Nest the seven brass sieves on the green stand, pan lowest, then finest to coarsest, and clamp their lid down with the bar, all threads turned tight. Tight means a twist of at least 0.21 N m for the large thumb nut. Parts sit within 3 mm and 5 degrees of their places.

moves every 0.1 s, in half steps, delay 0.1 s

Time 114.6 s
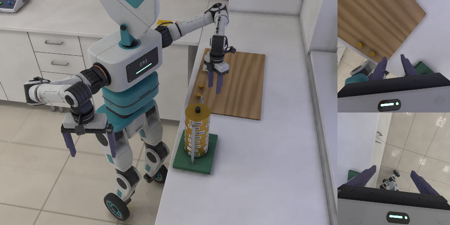C543 R430728448500600500400500505128e379694492 L551780598500600499559500419051e556715673

L553534603502478500500e462550598
L553520609502478500504e452550597
L544512615502478500500
L533508620502480500500
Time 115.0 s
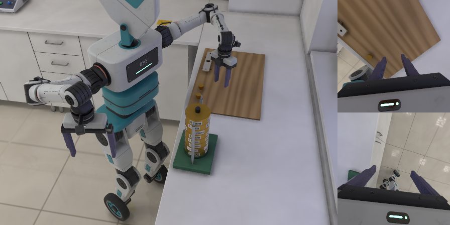C543 R430729448500600500400500505128e379694492 L562786622499600499572500431055e545727695

L517508621502478500500
L502510622502476498505
L493514625502476500500
L484516622502474500500
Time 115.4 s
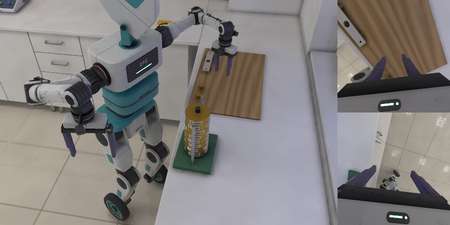C543 R430728448500600500400500505128e379694492 L563789649500600499583500445060e525740712

L478518622502476500500e392520548
L471518621502478500504e383488544
L469518621502476502500e385462536
L471518619502476500500e389454525
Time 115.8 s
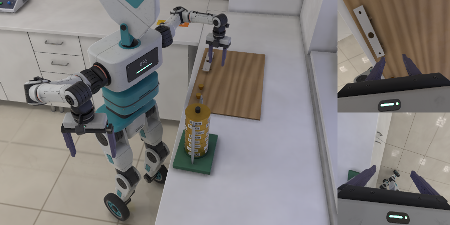C543 R430729448500600500400500505128e379694492 L557794680499600499593500464064e499740722

L471520617504476499500e402478511
L473524608502478500500
L481534574500486500500
L490536537502496500503
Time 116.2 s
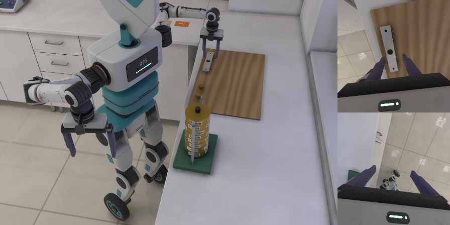C543 R430728448500600500400500505128e379694492 L552799699500600499597500476064e481738723

L497522513
hold
hold
hold
hold
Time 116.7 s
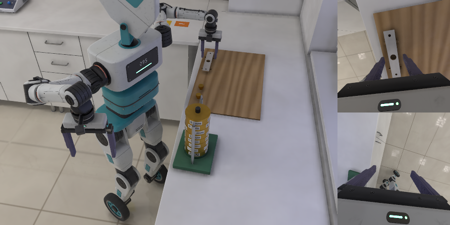C543 R430728448500600500400500505128e379694492 L551802700500600500597500476067e479738723

hold
L497512495500498500500
L494526493
L495532497
L498530498e500514498
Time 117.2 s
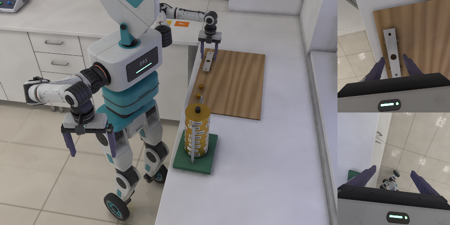C543 R430728448500600500400500505128e379694492 L550805699500600500597500477067e479738723

L500518500e500508500
Le500502500
L500500500
L500500500500500500461
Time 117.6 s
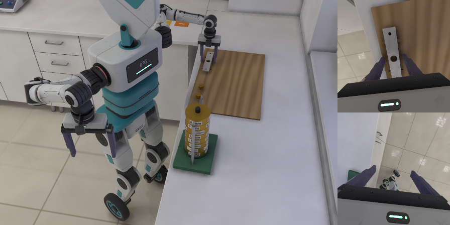C543 R430728448500600500400500505128e379694492 L550808699500600500597500477067e479740723

hold
hold
hold
hold
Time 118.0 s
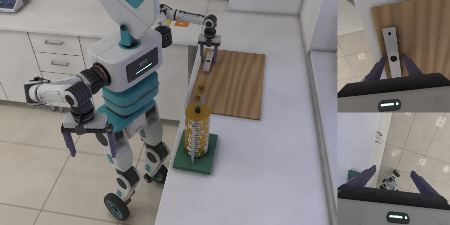C543 R430728448500600500400500505128e379694492 L550809699500600500597500477040e479740723

hold
hold
hold
L500478500
L501454496
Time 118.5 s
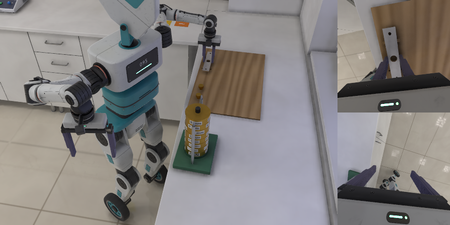C543 R430728448500600500400500505128e379694492 L550807699500600500597500477040e479739723

L505428474e517486502
L511414448e540488504
L520436416e568468501
L524466388e588462499
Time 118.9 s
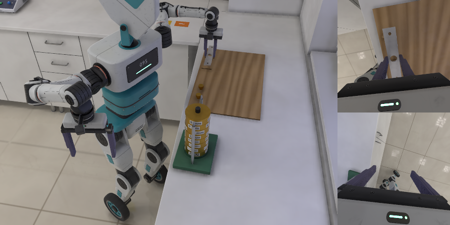C543 R430728448500600500400500505128e379694492 L553791688500600500597500477040e487735723

L526482377e604478489
L528486375e613492475
L528484375e617496466
L526486376e619498453
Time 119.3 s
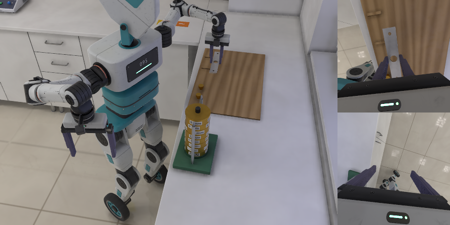C543 R430728448500600500400500505128e379694492 L559788661500600501597500477040e513731718

L523486374e620500439
L517486373
L509484373
L497486374
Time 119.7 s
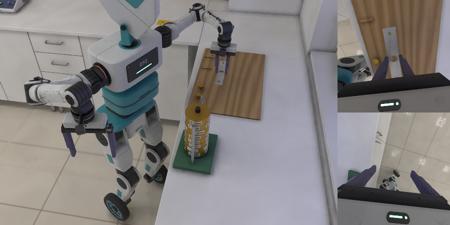C543 R430728448500600500400500505128e379694492 L562785633500600501597500477040e539731702

L475490378e578496409
L454492385e564488408
L434480396
L424464406
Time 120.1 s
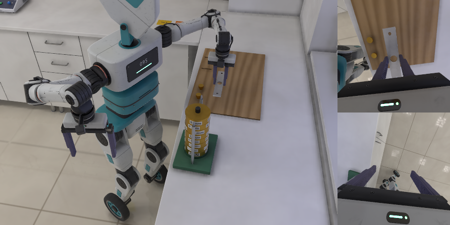C543 R430729448500600500400500505128e379694492 L553782607500600501597500477040e554729680

L425448412
L429436417e530464393
L431428421e517452394
L432422423498502502500e503432401
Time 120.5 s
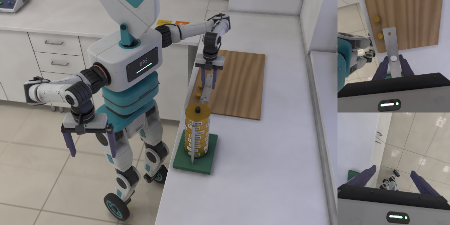C543 R430729448500600500400500505128e379694492 L537768588501600500597500477040e561721656

L435418426e486412411
L437418426e475412413
L438418424e463416416
L443422420e457426415
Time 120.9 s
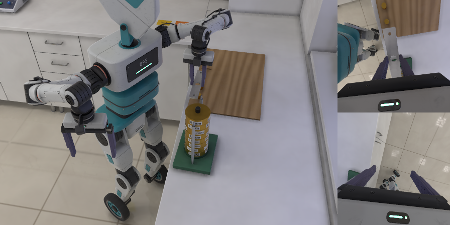C543 R430729448500600500400500505128e379694492 L522750572500600501597500476040e556702636

L457432407e450440413
L474446393e442446412
L498464382e441466411
L518480377498500498500
